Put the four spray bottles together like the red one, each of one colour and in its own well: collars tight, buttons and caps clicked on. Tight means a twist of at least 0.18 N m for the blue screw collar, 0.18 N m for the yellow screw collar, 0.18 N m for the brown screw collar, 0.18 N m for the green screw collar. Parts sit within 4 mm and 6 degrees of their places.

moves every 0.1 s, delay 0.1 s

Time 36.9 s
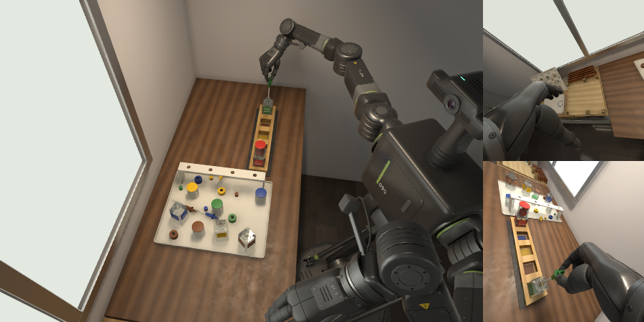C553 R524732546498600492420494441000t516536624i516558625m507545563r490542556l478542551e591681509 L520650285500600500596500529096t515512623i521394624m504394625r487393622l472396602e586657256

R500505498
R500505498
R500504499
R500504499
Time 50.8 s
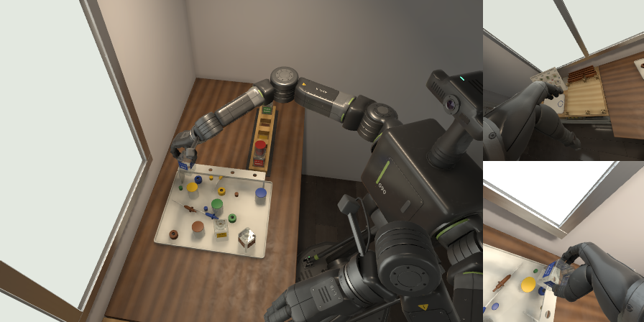C553 R444735439499600500406499534044t515516624i523576625m506576625r490542556l478541551e533680477 L520650284501600500596500529096t515512623i521394624m504394625r487393622l472396602e586657256

R538493540500496499500
R540495537500496500500
R542497534500496500500
R545498533500496499500
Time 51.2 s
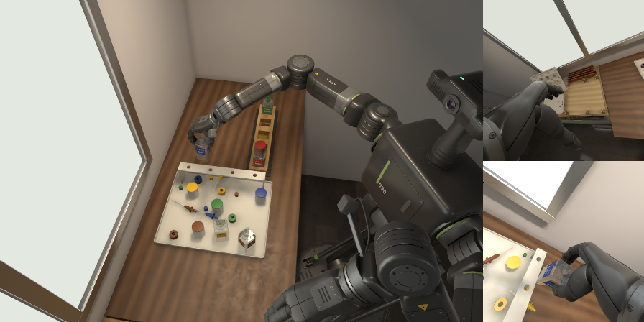C553 R460734455499600500404499529044t515516624i523576625m506576625r490542556l478541551e550681494 L520650284501600500596500529096t515512623i521394624m504394625r487393622l472396602e586657256

R546500531500496499500
R546502530500496499500
R546504527500496500500
R548505526500496500500
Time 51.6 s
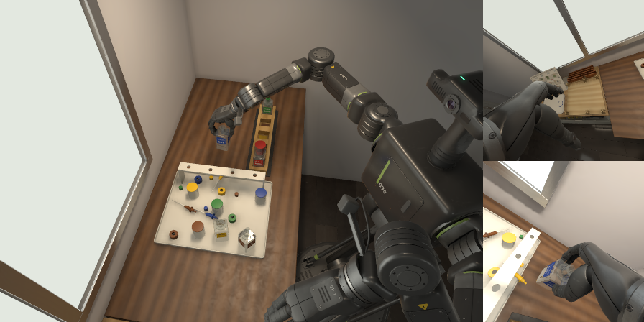C553 R479735468500600500403500523044t515516624i523576625m506576625r490542556l478541551e570681505 L520650285501600500596500529096t515512623i521394624m504394625r487393622l472396602e586657257

R549508525500497499500e555504515 Le500501500
R548511523500497499500e554506510
R546515521500497500500
R545519520500497500500
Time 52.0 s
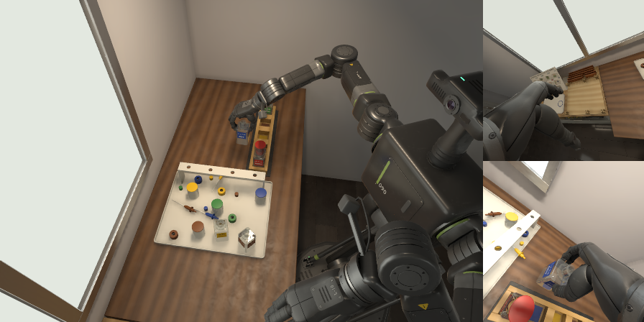C553 R499740478500600500402499518044t515516624i523576625m506576625r490542556l478541551e593683509 L520650285500600500596500529096t515512623i521394624m504394625r487393622l472396602e586657257

R541525517500497499500
R535530514500498499500t500520496r500501500l500501500e533499498
R524532509e522502499
R516531506500499500500e512503499
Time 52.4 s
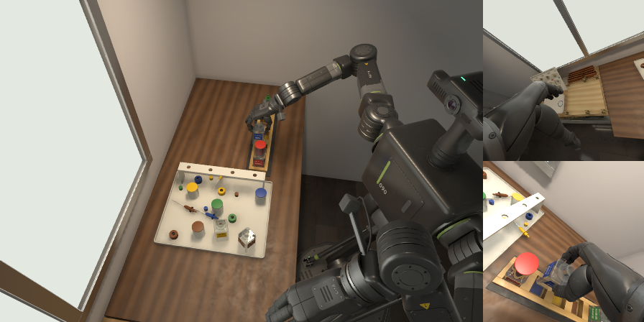C553 R513752485500600500401500516044t515516624i523576625m506576625r490543556l478542551e608682509 L521650285500600500596500529096t515512623i521394624m504394625r487393622l472396602e586657257

R508523502
R503515501
R500505499
hold
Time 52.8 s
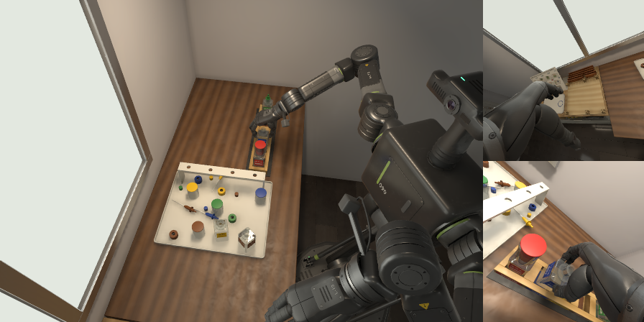C553 R516759486500600500401500515044t515516624i523576625m506576625r490543556l478542551e608683509 L520650285500600500596500529096t515512623i521394624m504394625r487393622l472396602e586657257

hold
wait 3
R498499498
hold
hold
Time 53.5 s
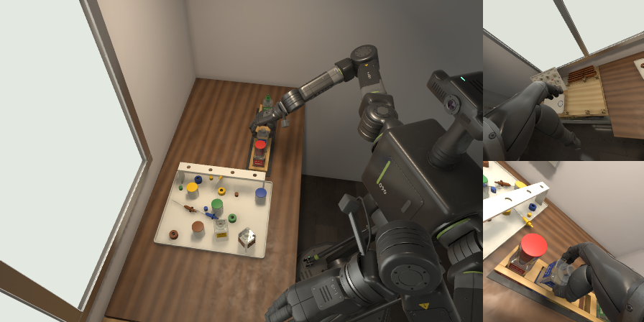C553 R515759485500600500401500515044t515516624i523576625m506576625r490543556l478542551e608683509 L520650285500600500596500529096t515512623i521394624m504394625r487393622l472396602e586657257

hold
R500499499
R499501498501499500500
R499503498
R499504498
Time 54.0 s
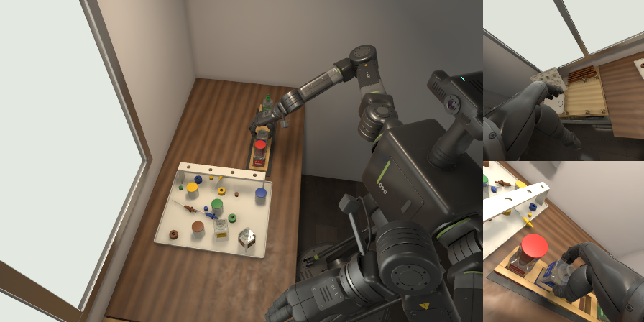C553 R515760485500600501401500514044t515516624i523576625m506576625r490543556l478542551e607683509 L520650285500600500596500529096t515512623i521394624m504394625r487393622l472396602e586657257

R499504498501500500500
R500504498
R500505499
R500505499
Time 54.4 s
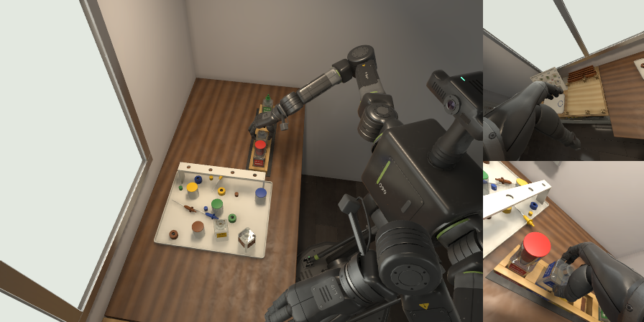C553 R515762485500600502401500514044t515516624i523576625m506576625r490543556l478542551e606684509 L520650285500600500596500529096t515512623i521394624m504394625r487393622l472396602e586657257

R500505499
R500504499
R500504499
R500505499
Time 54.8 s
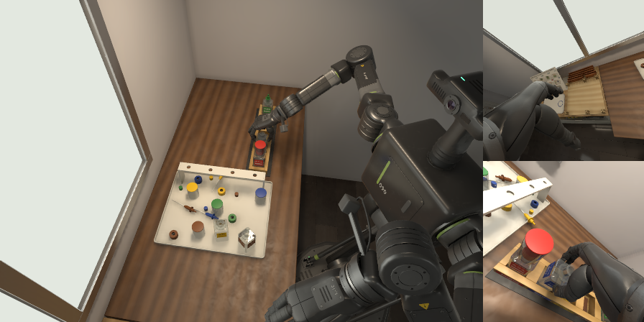C553 R515765485500600502401500514044t515516624i523576625m506576625r490543556l478542551e605684509 L520650285500600500596500529096t515512623i521394624m504394625r487393622l472396602e586657257

R500505499
R500504499
R500504499
R500505499
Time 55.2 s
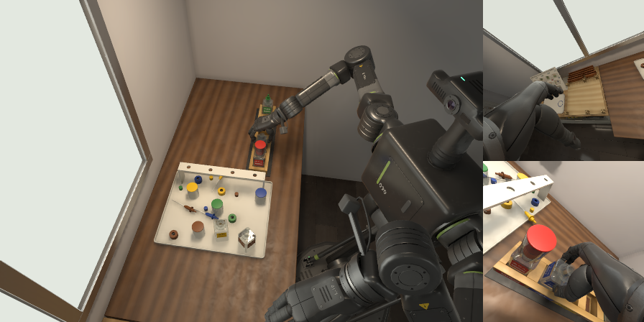C553 R515767485500600502401500514044t515516624i523576625m506576625r490543556l478542551e604684509 L520650285500600500596500529096t515512623i521394624m504394625r487393622l472396602e586657257

R500504499
R500504499
hold
R500499499
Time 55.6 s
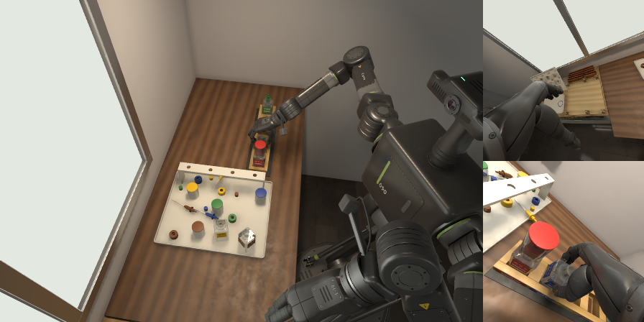C553 R514769485500600502401499514044t514516624i523575625m506575625r490543556l478542551e603685509 L521650285500600500596500529096t515512623i521394624m504394625r487393622l472396602e586657257

hold
R500499499
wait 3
R500499499500499500500t501516498i500493499m500492498
Rt500505500i500498500m500497500
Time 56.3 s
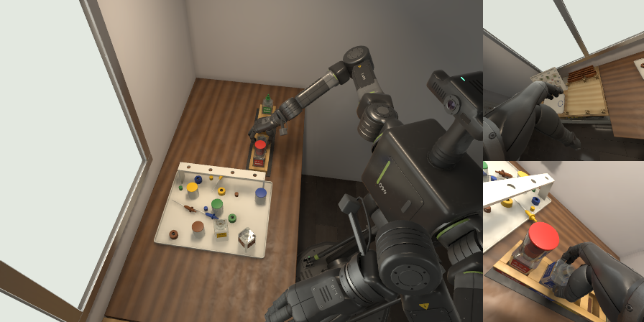C553 R514769485500600502401500514045t514516624i523575625m506575625r490543556l478542551e603684509 L520650285500600500596500529096t515512623i521394624m504394625r487393622l472396602e586657257

Rt500499500i500501500m500501500
Rt500499500i500501500m500501500
R501499499500501500500t500499500i500502500m500502500
Rt500498500i500502500m500502500
Rt500495500i500506500m500506500r500499501l500499501
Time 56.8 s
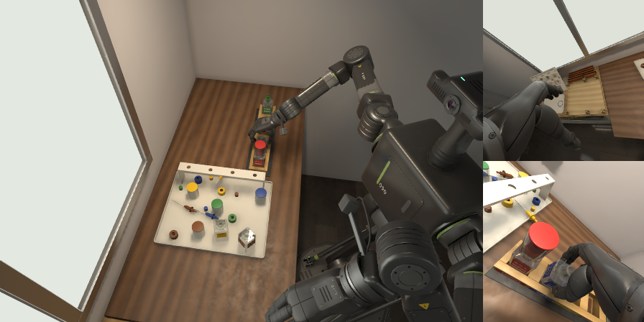C553 R515769485500600502401500514049t514513624i523578625m506578625r490543556l478542551e603684509 L520650285500600500596500529096t515512623i521394624m504394625r487393622l472396602e586657257

R500498499t500498500i500503500m500503500r500499502
R499492498t500495500i500506500m500506500r500498506l501497503
R499484497m500505500l501498505
R497471493500499500500t501498500r500499503l501499503
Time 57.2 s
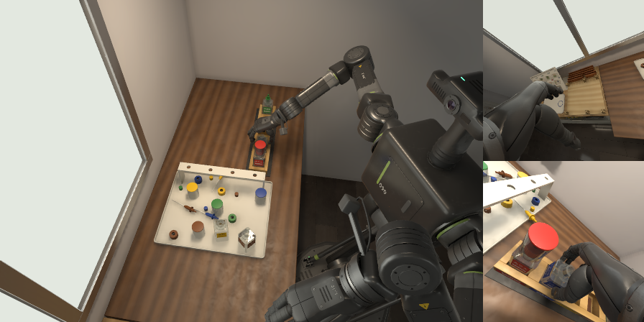C553 R514767485500600502401500514060t514509624i523584625m506584625r490541560l478539553e604684509 L520650285500600500596500529096t515512623i521394624m504394625r487393622l472396602e586657257

R494461488r500500502l500500502
R489457480500498500500r500500502l500500502
R485460472500497499500e486502501
R480468463500497499500r500500502l500500502
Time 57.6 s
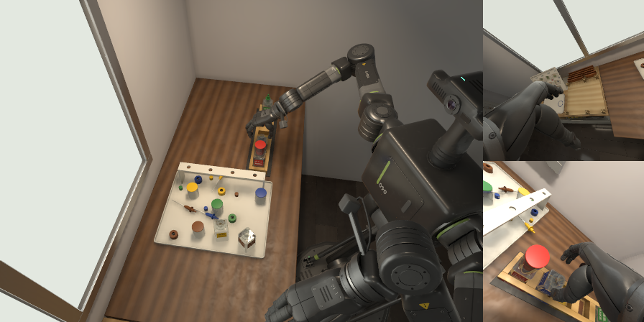C553 R511752479500600502401500512063t515508624i523586625m506586625r490541563l478539557e603682510 L521650285500600500596500529096t515512623i521394624m504394625r487393622l472396602e586657257

R477477457500497500500r500500502
R475488453500496500500l501500502
R476495452500496500500
R478501449500496500500
